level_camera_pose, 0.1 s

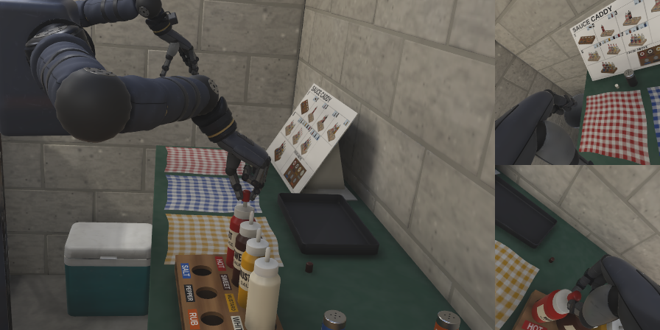R 33 408 1003, 0 100 0, 100 0 10, 1, tips 15 36 123, 16 59 125, 7 45 62, -10 43 56, -22 42 51. L -182 302 1680, 0 100 0, -77 0 -64, 96, tips 15 12 123, 21 -106 124, 4 -106 125, -13 -107 122, -28 -104 102. Base. Camera 605, 3 33 94, 100 -9 0
R508602501500600500600500510001t500500500i500500500m500500500r500500500l500500500 L455576670500600500423500436096t500500500i500500500m500500500r500500500l500500500 B500500500

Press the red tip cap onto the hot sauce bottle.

R508602501500600500600500509000t506533483i507467482 L454576670500600500423500436096
